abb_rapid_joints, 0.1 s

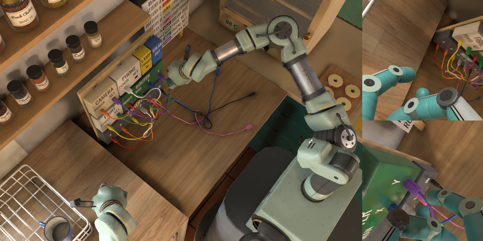R joints 117 23 -125 96 96 -68 -85, 646 -143 195, 55 -7 -83, -83 -5 -55, 21, tips 0 28 102, 12 7 146, -12 7 146. L joints 81 75 -52 121 -119 95 -7, 485 338 298, 58 -27 -77, 70 -31 64, 29, tips 0 -29 102, 17 -9 146, -17 -9 146. Torso joints 385. Base. Camera 148 435 1333, 27 -36 -89, -77 -64 2
T_ROB_R: MoveAbsJ [117.3,23.2,-124.7,95.6,95.8,-68.0,-85.1], vmax, fine, tool0;
T_ROB_R: g_MoveTo 21.5;
T_ROB_R: Set_thumb [0.0,28.4,101.9];
T_ROB_R: Set_index [12.0,6.9,146.4];
T_ROB_R: Set_middle [-12.0,7.1,146.4];
T_ROB_L: MoveAbsJ [81.5,75.1,-51.6,120.7,-119.5,95.5,-6.9], vmax, fine, tool0;
T_ROB_L: g_MoveTo 28.8;
T_ROB_L: Set_thumb [0.0,-28.7,102.2];
T_ROB_L: Set_index [16.9,-9.4,146.3];
T_ROB_L: Set_middle [-16.7,-9.5,146.3];
Set_torso [384.9];
Set_base [0.0,0.0,0.0];

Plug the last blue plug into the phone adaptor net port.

T_ROB_R: MoveAbsJ [119.6,27.2,-126.7,102.0,94.7,-73.2,-72.4], vmax, fine, tool0;
T_ROB_R: g_MoveTo 21.2;
T_ROB_R: Set_thumb [0.0,28.5,101.4];
T_ROB_R: Set_index [12.0,6.7,146.4];
T_ROB_R: Set_middle [-11.8,7.1,146.4];
T_ROB_L: MoveAbsJ [81.4,75.0,-51.7,120.8,-119.6,95.3,-6.8], vmax, fine, tool0;
T_ROB_L: g_MoveTo 29.1;
T_ROB_L: Set_thumb [0.0,-28.6,102.2];
T_ROB_L: Set_index [16.5,-8.7,146.4];
T_ROB_L: Set_middle [-16.6,-9.5,146.4];
Set_torso [385.9];
